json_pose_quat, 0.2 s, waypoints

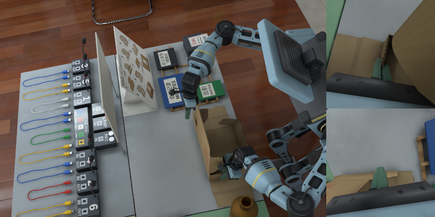R 629 -126 873, 21 33 -92, -2 -94 -34, 0. L 536 191 802, 42 0 -91, -1 -100 0, 2. Base. Camera 773 825 2407, -2 -56 -83, -98 18 -10
{"right": {"position": [0.629, -0.126, 0.873], "rotation": [0.169, -0.980, 0.026, -0.101], "gripper": 0.000}, "left": {"position": [0.536, 0.191, 0.802], "rotation": [0.001, 0.977, -0.004, 0.214], "gripper": 0.002}, "base": [0.000, 0.000, 0.000]}

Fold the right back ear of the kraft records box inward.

{"right": {"position": [0.632, -0.126, 0.846], "rotation": [0.171, -0.980, 0.026, -0.100]}, "left": {"position": [0.537, 0.192, 0.789], "rotation": [0.000, 0.979, -0.005, 0.206], "gripper": 0.000}, "base": [0.000, 0.000, 0.001]}
